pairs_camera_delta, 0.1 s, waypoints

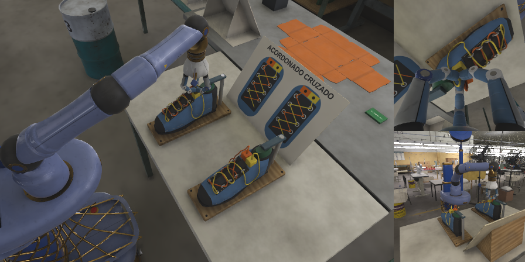R -3 -151 982, 0 61 79, -83 -44 34, 0, tips 0 -8 133, 8 4 133, -6 4 133. Base. Camera 856, 0 -61 -79

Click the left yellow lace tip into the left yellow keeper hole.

position x=-1 y=-1 z=-2 rotation rx=+0.3 ry=+0.3 rz=+0.0 grip=+6 thumb thumb_x=+0 thumb_y=+14 thumb_z=-11 index index_x=-19 index_y=-10 index_z=-18 middle middle_x=+18 middle_y=-11 middle_z=-18 | base forward=+0 left=+0 turn_left=+0.0
